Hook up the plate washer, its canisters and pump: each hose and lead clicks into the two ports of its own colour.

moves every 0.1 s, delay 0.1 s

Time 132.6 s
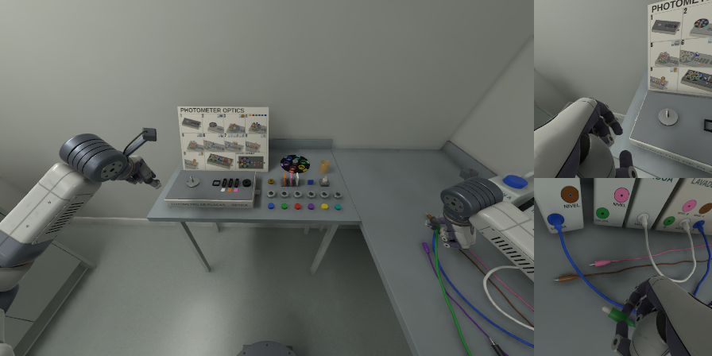C543 R634627326489591539581531450000t518537605i518560607m507545563r490543556l478542551e636587240 L415596350522596520567500426013t517473606i517433608m507456574r490460566l479461559e374590265 E500543

R528501503505518506500
R527501503505517506500
R527501503505517506500
R527500503506518505500
R527500503507518505500
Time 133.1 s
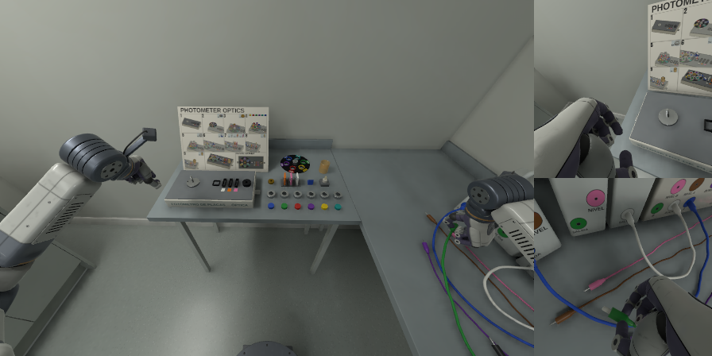C543 R648627327492587549558544432000t518537605i518560607m507545563r490543556l478542551e634591241 L415596350522596520567500426013t517473606i517433608m507456574r490460566l479461559e374590265 E500543

R527501503507518504500
R528502503507518504500e498503504
R527502503507518503500t503526481i507471475
R526504502507518503500
R525507502508518503500e493512507
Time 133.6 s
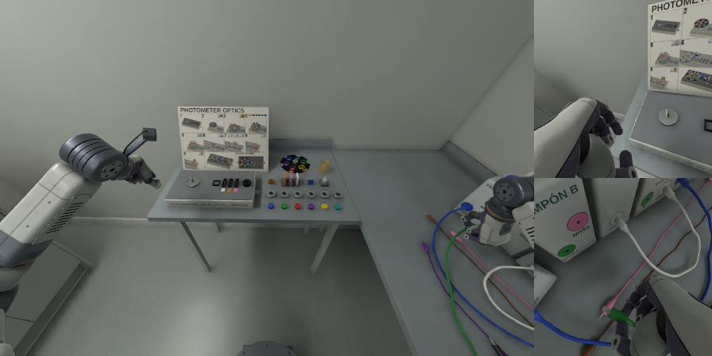C543 R662627329503580560531556424000t518537605i518560607m507545563r490543556l478542551e632593243 L415596350522596520567500426013t517473606i517433608m507456574r490460566l479461559e374590265 E500543

R522511502508517502500
R520514502508517501500
R515515501507515501500
R511515500506513501500
R507512500504510500500
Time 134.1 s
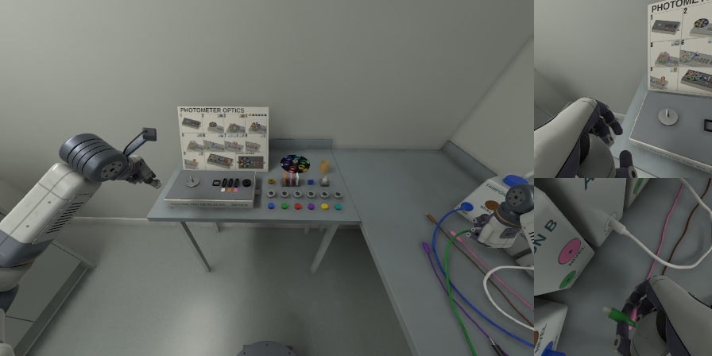C543 R673632330519572567507567426000t518537605i518560607m507545563r490543556l478542551e629599245 L415596350522596520567500426013t517473606i517433608m507456574r490460566l479461559e374590265 E500543

R504508500503507500500
R502504500
hold
hold
hold
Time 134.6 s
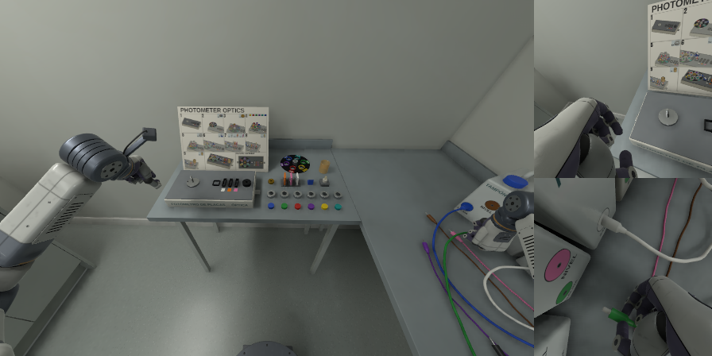C543 R676636330526569568499571429000t518537605i518560607m507545563r490543556l478542551e627602245 L415596350522596520567500426013t517473606i517433608m507456574r490460566l479461559e374590266 E500543

hold
R504500500
R510499501
R519498501
R525498501500500499500
R527498500
R524499500
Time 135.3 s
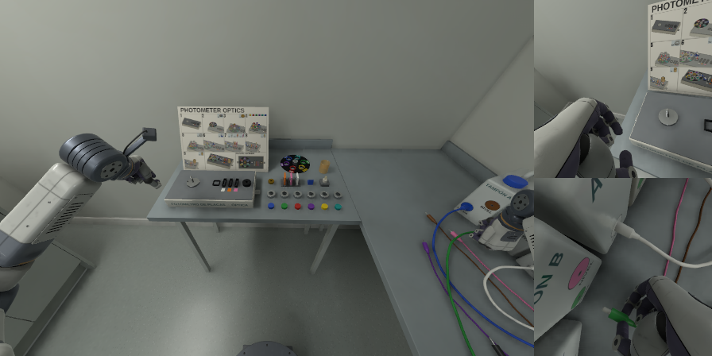C543 R683636331526569568499571429000t518537605i518560607m507545563r490543556l478542551e628599248 L415596350522596520567500426013t517473606i517433608m507456574r490460566l479461559e374590266 E500543

R519499500i507471474
R514499500500501500500
R509500500500501501500
R505500501
hold
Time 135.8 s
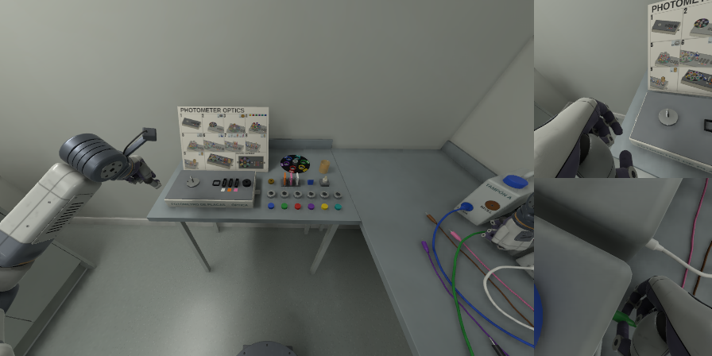C543 R691635331526569568498571429000t517537605i518560607m507545563r490543556l478542551e630596252 L415596350522596520567500426013t517473606i517433608m507456574r490460566l479461559e374590265 E500543

hold
R503500500t504525482
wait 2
R505500499502500500500
R507499499506501501500
R507499499503502501500
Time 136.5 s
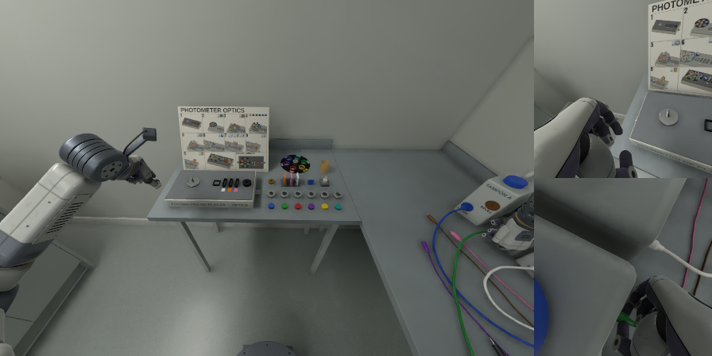C543 R692635331526568568498571430000t517538605i518560607m507545563r490543556l478542551e630595252 L415596350522596520567500426013t517473606i517433608m507456574r490460566l479461559e375590265 E500543

R507499500493503502500
R507498501492503503500
R507498501503503503500
R506499500506502502500t505524483i508470473
R507499499497501501500
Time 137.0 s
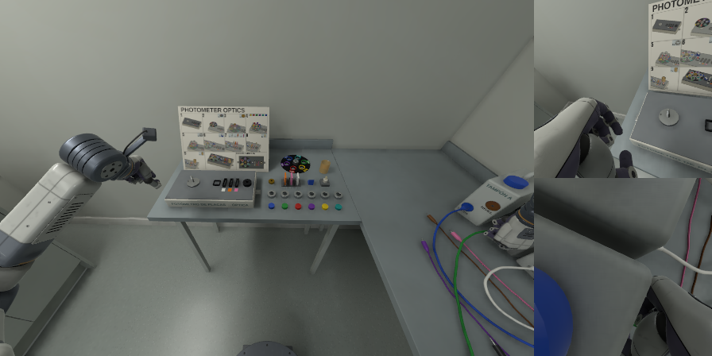C543 R693635331526570567491570429000t516538605i518561607m507545563r490543556l478542551e631594255 L415596350522596520567500426013t517473606i517433608m507456574r490460566l479461559e375590265 E500543

hold
R507499500504501500500
R507499499506500499500
R507499499497500499500t506523485
R508499499
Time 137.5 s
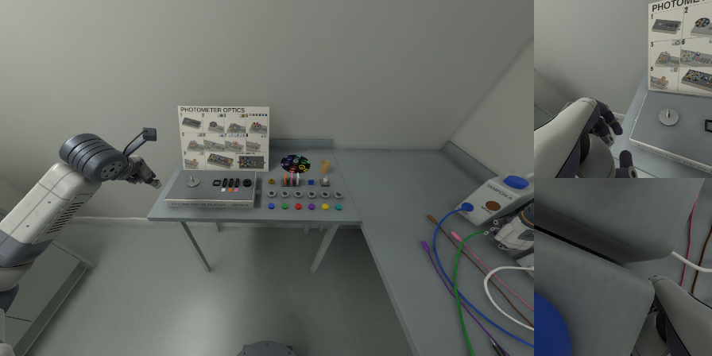C543 R694635331526568568490572432000t515539604i518561607m507545563r490543556l478542551e631594255 L415596350522596520567500426013t517473606i517433608m507456574r490460566l479461559e375590265 E500543

R508500499503500500500
Rt507525480i508469478
R508499499497500500500
R508499499494500499500
R508500499503500499500
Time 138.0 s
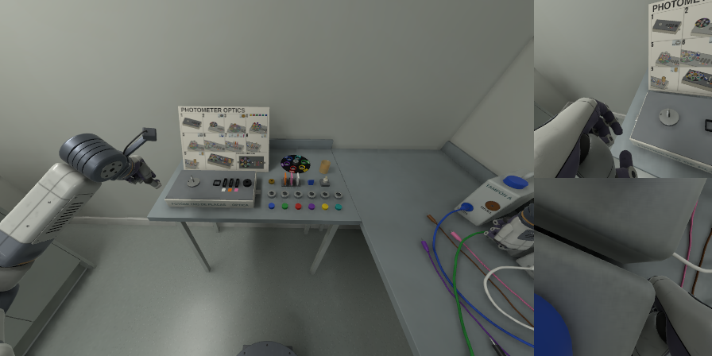C543 R694635332525570567489571430000t515539604i518562607m507545563r490543556l478542551e631593257 L415596350522596520567500426013t517473606i517433608m507456574r490460566l479461559e375590266 E500543

hold
R508500498497500500500
hold
R508500499503500499500
hold
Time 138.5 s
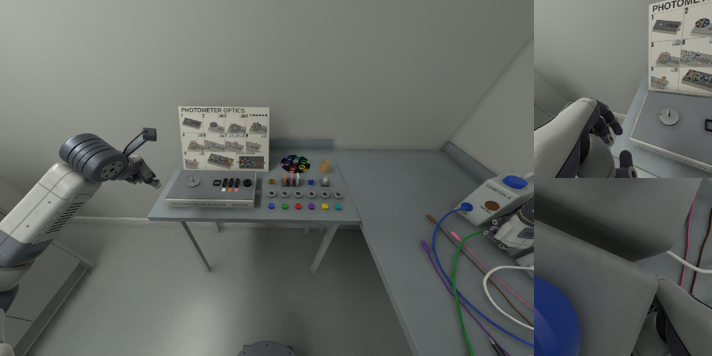C543 R694635331526572565489568428000t515539605i518562607m507545563r490543556l478542551e631592259 L415596350522596520567500426013t517473606i517433608m507456574r490460566l479461559e375590266 E500543

R508500498497500500500
R508499499494500500500
R508500499503500500500
R508500499508499499500
R507499498502499500500
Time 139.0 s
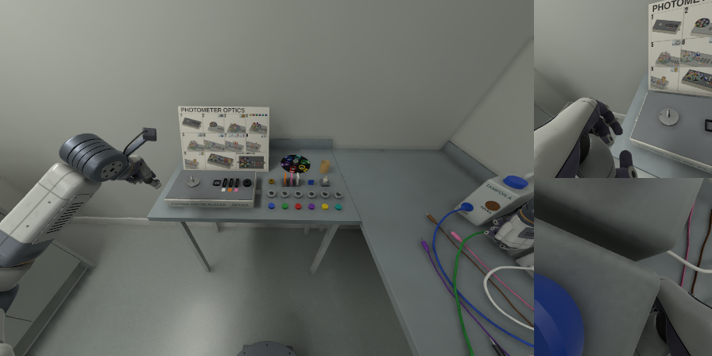C543 R694635331526570566489570430000t515539605i518562607m507545563r490543556l478542551e631593256 L415596350522596520567500426013t517473606i517433608m507456574r490460566l479461559e375590265 E500543

R506499499497500500500
hold
hold
R506500499499500500500
hold
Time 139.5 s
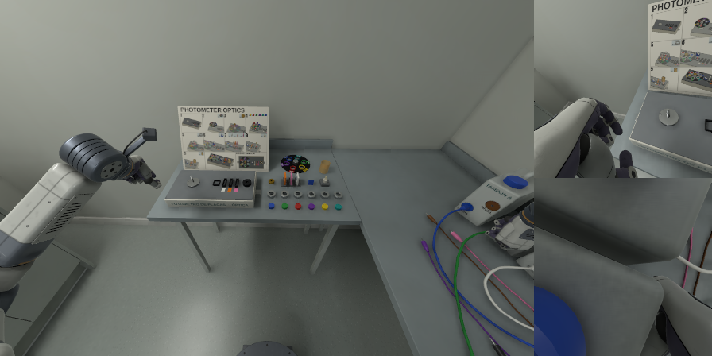C543 R695635331526570567490571430000t515540605i518562608m507545563r490543556l478542551e631593256 L415596350522596520567500426013t517473606i517433608m507456574r490460566l479461559e375590265 E500543

hold
R507500499504500499500
R508500498506500499500
R508500499502500499500
R508499499497500500500
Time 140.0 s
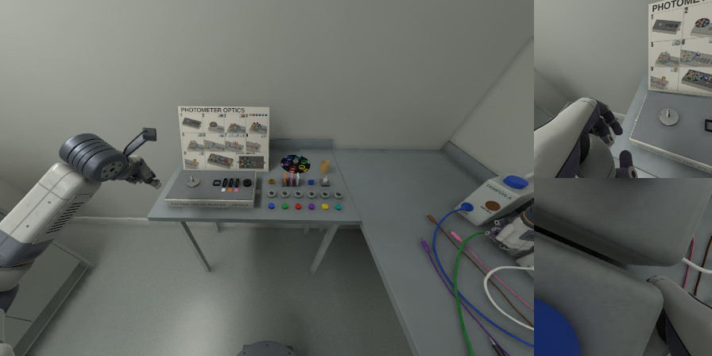C543 R695635331526567569490573433000t515540605i518562608m507545563r490543556l478542551e631594255 L415596350522596520567500426013t517473606i517433608m507456574r490460566l479461559e375590265 E500543

R507499499499500500500
R507499499503499500500
R507500499501499499500
R507499499496500500500
R502499500
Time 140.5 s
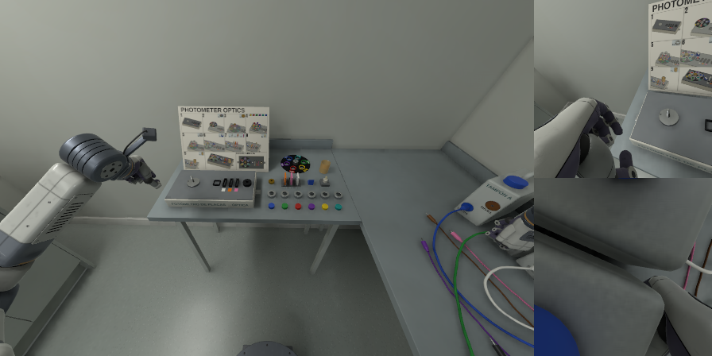C543 R695635331526567569490573433000t515540605i518562608m507545563r490543556l478542551e631594255 L415596350522596520567500426013t517473606i517433608m507456574r490460566l479461559e375590266 E500543

R497499500i508469476
R497499500
hold
R498499500
R498499500499500500500
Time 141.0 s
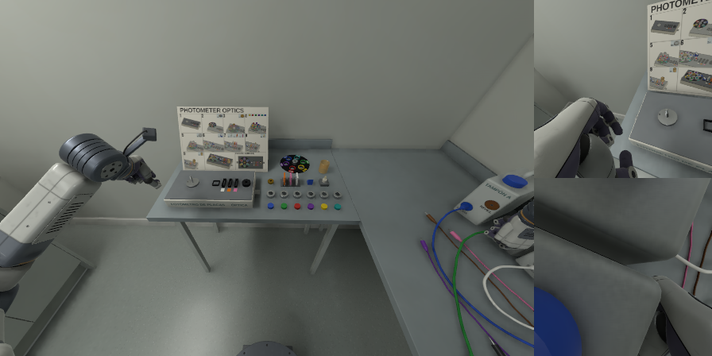C543 R693635331526570567490571430000t516539605i518562608m507545563r490543556l478542551e629593256 L415596350521596520567500426013t517473606i517433608m507456574r490460566l479461559e374590266 E500543

hold
hold
Rt503514491i504482491
Rt499500500i500499500
Rt500498500i500502500
Rt500496500i500504500
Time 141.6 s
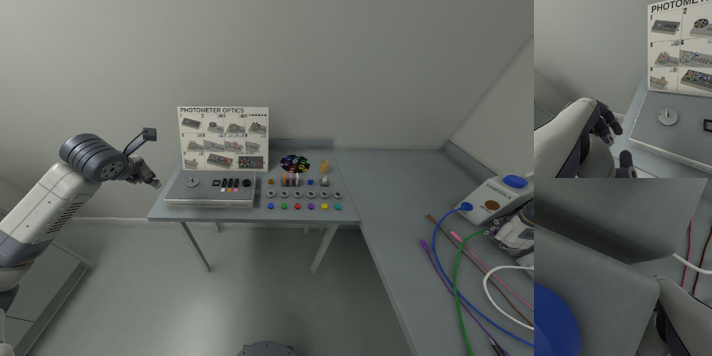C543 R693635331526570566490570429000t516538605i518561608m507545563r490543556l478542551e630593256 L415596350522596520567500426013t517473606i517433608m507456574r490460566l479461559e374590266 E500543

Rt500490500i499507499m500499503r500499502l500499501
Rt500489501i499506499m500499506r501496504l500500503
Rt501493501r500499505l500499504
Ri500498500m500500506r500499503l501497504
Rm500500506r500501505l501498505
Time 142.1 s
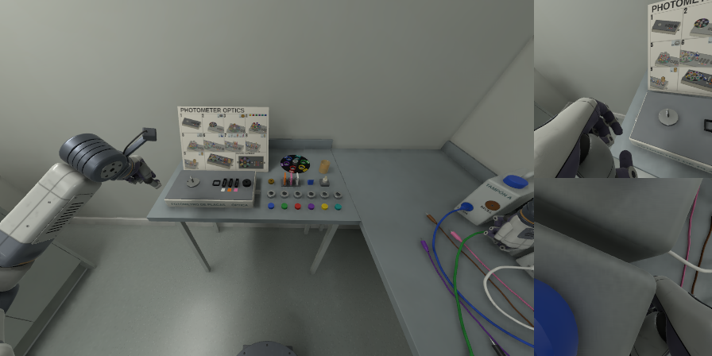C543 R693635331526570566490570430015t516527606i517570607m507544568r490541559l478541554e630593256 L415596350522596520567500426013t517473606i517433608m507456574r490460566l479461559e374590265 E500543

hold
hold
Rr500500502l500500502
R498498498
R495494495500499500500r500499501
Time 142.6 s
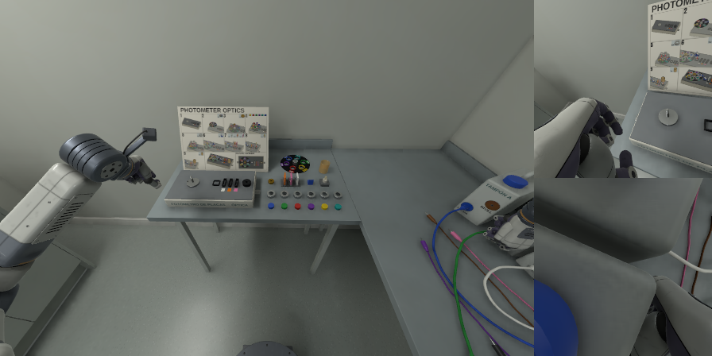C543 R693635331526570566490570430013t517527606i517567608m507544574r490541564l478539559e630593256 L415596350522596520567500426013t517473606i517433608m507456574r490460566l479461559e374590265 E500543

R490489493499497500500r500499501
R486484491498494500500l501500500
R481480492497490499500e506497482
R479479493496486499500
R477480496495483499500
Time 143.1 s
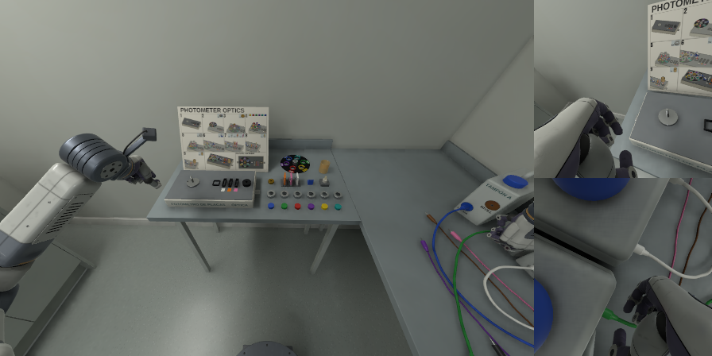C543 R687629328521572566496569427013t517527606i517567608m507544574r490540566l479539560e631593250 L415596350522596520567500426013t517473606i517433608m507456574r490460566l479461559e374590265 E500543

R477481500495482499500
R476484503494481499500
R476486504494481498500
R475487505494480498500
R474488505495480497500
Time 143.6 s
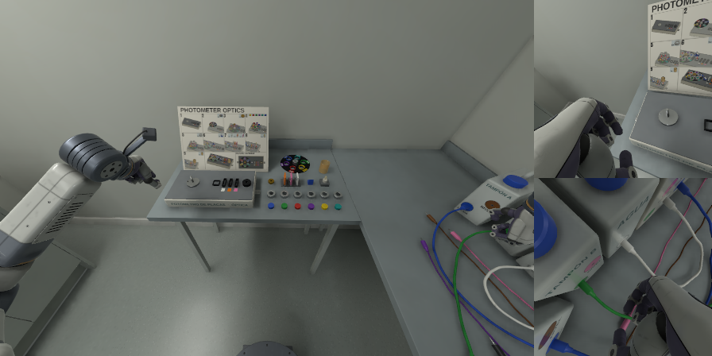C543 R675620328503577563521561424013t517527606i517567608m507544574r490540566l479539560e634590246 L415596350522596520567500426013t517473606i517433608m507456574r490460566l479461559e374590266 E500543

R473490506495480497500e504491498
R474491507495481496500e507484496
R474492508495481496500e509479497
R474492508496481496500e509477497
R473492508496480496500e508477499
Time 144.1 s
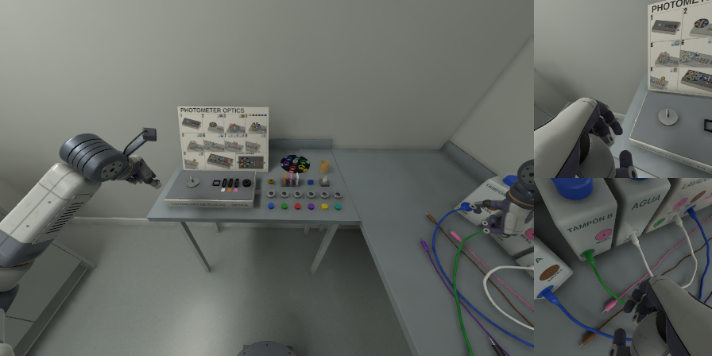C543 R661615331488583554550552431013t517527606i517567608m507544574r490540566l479539560e636584245 L415596350522596520567500426013t517473606i517433608m507456574r490460566l479461559e374590266 E500543

R473492508496480496500e505483502
R473492508497481496500
R473492509498481495500e502490505
R473492508498481495500e503487504
R473492508498480495500e501492506
